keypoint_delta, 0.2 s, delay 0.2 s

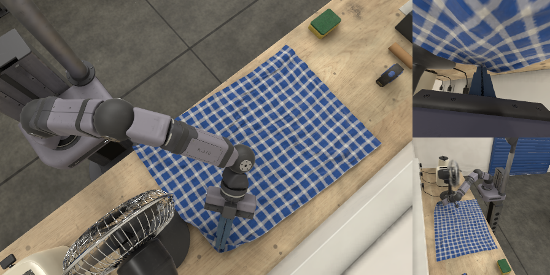R 38 884 -74, -16 62 -76, 98 0 -21, 2. Camera 926, 0 97 26, 100 0 0

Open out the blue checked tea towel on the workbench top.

R516514467504499499495499501
